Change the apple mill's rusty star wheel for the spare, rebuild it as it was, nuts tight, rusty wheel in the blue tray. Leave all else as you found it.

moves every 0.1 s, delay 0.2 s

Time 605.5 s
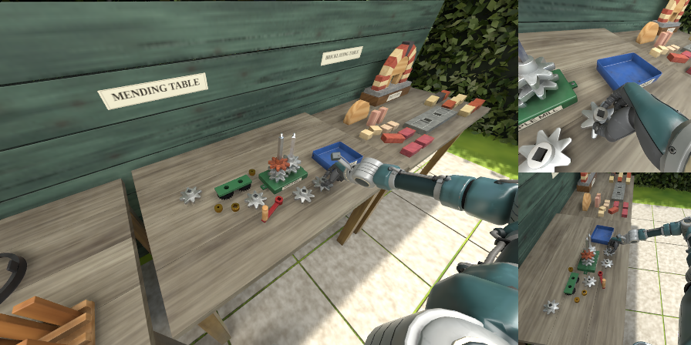C543 R569637386458589517537500593025t518519624i516574625m507544565r490542558l478541552e611559285 E477542

R468465494500517499500i500506500m500499505r500500504
R465472495500519499500t499496500i500501500r500500502l500500502
R467478496500520500500m500499502r500500502
R469482496500519499500r500500502
R470485496500519499500l500500502
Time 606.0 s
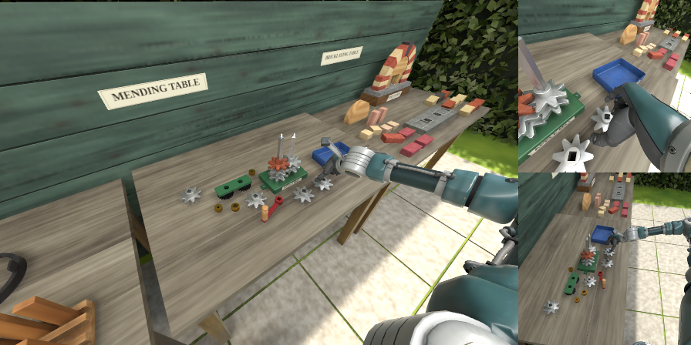C543 R557623384465590526560500580049t515503624i515590625m507544573r490541564l478539557e609558289 E477542

R470486496499519499500r500499501
R470487496499520500500r500499501e471486534
R469487497500520500500l501500501e468483535
R467487499500519499500
R464489501499519499500
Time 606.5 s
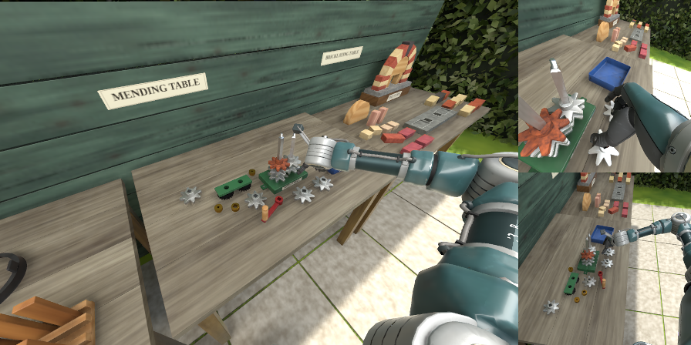C543 R543616383477590536584500554049t515503624i515590625m507543574r490540566l478539559e596553306 E477542

R460490504499518499500
R458493508500517500500
R466500513500513500500
R477506517500509500500e463500518
R488512516500505500500e476504511
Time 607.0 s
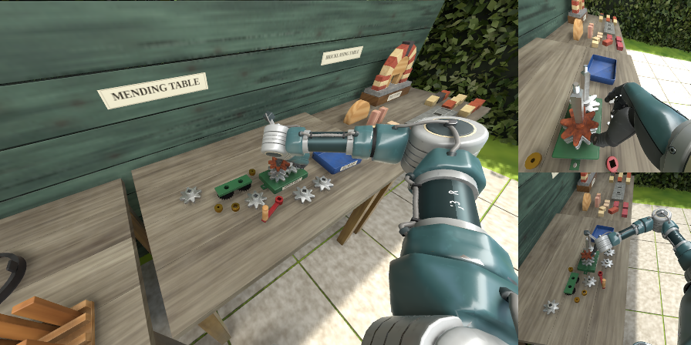C543 R525611386490591541597499525049t515503624i515590625m507543574r490540566l479539560e573550323 E477542

R494514512500502500500e484505507
R499516505e494509503
R500513501e496507502
R500508499
hold
